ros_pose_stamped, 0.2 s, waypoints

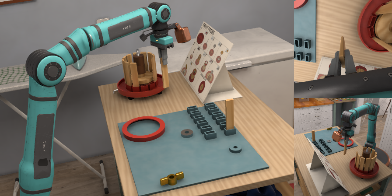R 673 377 201, 0 -1 -100, -49 87 -1, 10. Base. Camera 486 -1265 820, 5 90 -43, 99 -11 -11
pose: {position: {x: 0.6731, y: 0.3768, z: 0.2006}, orientation: {x: -0.252, y: 0.968, z: -0.004, w: 0.001}}
gripper: {position: 0.0101}
base: {forward: 0.0000, left: 0.0000, turn_left: 0.000}

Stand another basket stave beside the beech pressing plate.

pose: {position: {x: 0.6359, y: 0.4450, z: 0.2019}, orientation: {x: -0.290, y: 0.957, z: 0.001, w: 0.000}}
gripper: {position: 0.0001}
